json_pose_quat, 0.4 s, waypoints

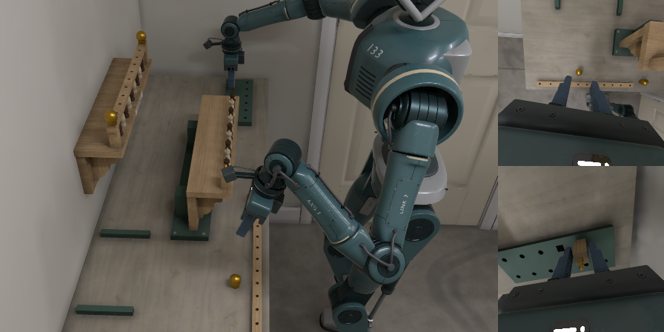R 474 -540 50, 0 0 -100, 1 -100 0, 32. L 397 329 223, 35 -5 -94, -17 -99 -1, 36. Base. Camera 376 1170 1094, 1 -77 -64, -100 -3 2
{"right": {"position": [0.474, -0.540, 0.050], "rotation": [0.000, 1.000, 0.005, -0.002], "gripper": 0.032}, "left": {"position": [0.397, 0.329, 0.223], "rotation": [0.012, 0.980, -0.083, 0.178], "gripper": 0.036}, "base": [0.000, 0.000, 0.000]}

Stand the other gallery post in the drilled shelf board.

{"right": {"position": [0.474, -0.539, 0.050], "rotation": [0.000, 1.000, 0.002, -0.002], "gripper": 0.000}}
